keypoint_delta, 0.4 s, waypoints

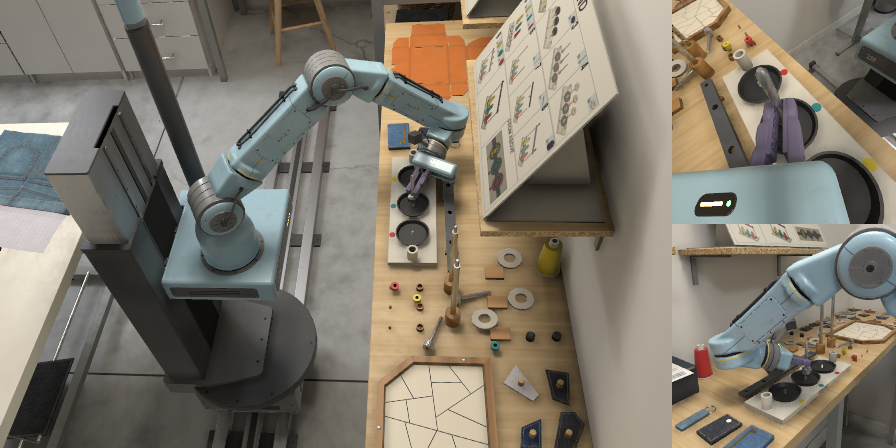R 71 1098 1003, -51 34 -79, -84 0 55, 6. Base. Camera 1169, -8 77 64, 100 10 0

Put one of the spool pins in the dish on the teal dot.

R501505499495501505506500498 B500500500
